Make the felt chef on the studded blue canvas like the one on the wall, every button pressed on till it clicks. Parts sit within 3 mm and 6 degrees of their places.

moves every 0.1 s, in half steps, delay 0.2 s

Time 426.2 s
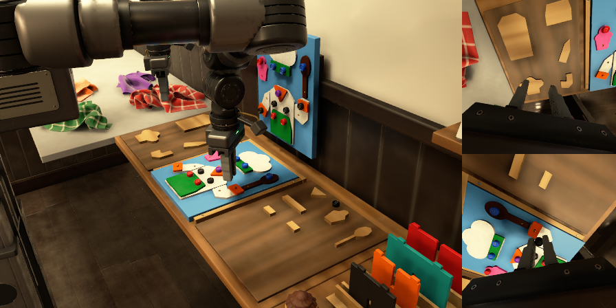C528 R486636472500600500466500406016e508537427 L440617555500600500507500400041e426516605

R408502584
R408502584500498500500
R420504574e444512595
R437512557e454512571
R461520535e467514545
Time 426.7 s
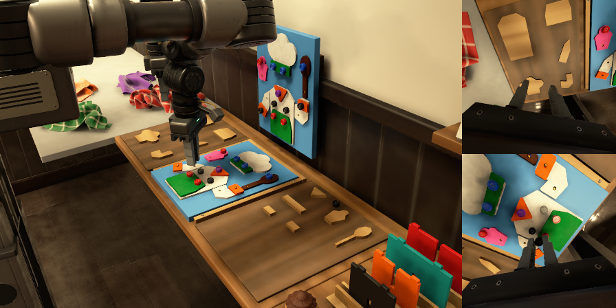C528 R461636494500600500467500406016e497542454 L440617555500600500506500400041e426516605

R482526516
R496522504
hold
hold
R500500500
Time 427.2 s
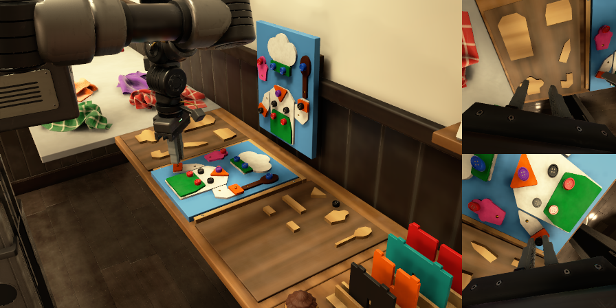C528 R451641503500600500468500405016e490546464 L440617555500600500506500400041e426516605

hold
hold
hold
R500504498
R498506498
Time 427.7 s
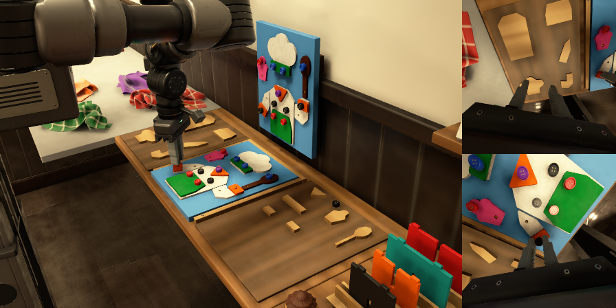C528 R451641503500600500468500405016e490546464 L440617555500600500507500400041e426516605

R498512500
R500514500
R500512500
hold
hold
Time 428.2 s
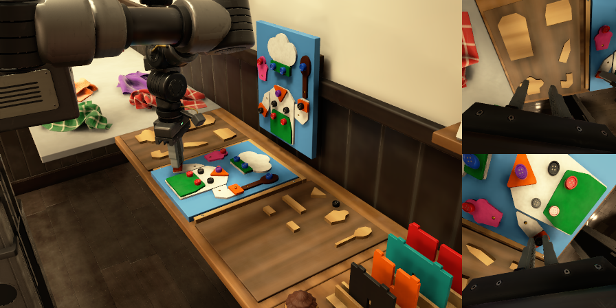C528 R451644503500600500468500405016e490548464 L440617555500600500507500400041e426516605

R500516500
R500526500
R500526500
R500524500
R498512500
R498502500
